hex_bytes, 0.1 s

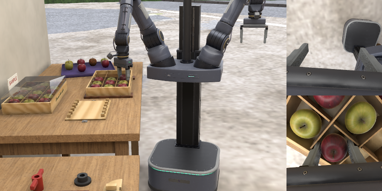R -123 531 1949, 0 100 0, -70 0 72, 54. L 585 327 1921, 0 100 0, -97 0 26, 110. Base. Camera 578, -1 31 95, 100 3 0

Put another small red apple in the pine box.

7FF80281B800800800902800800800800800800000800800800
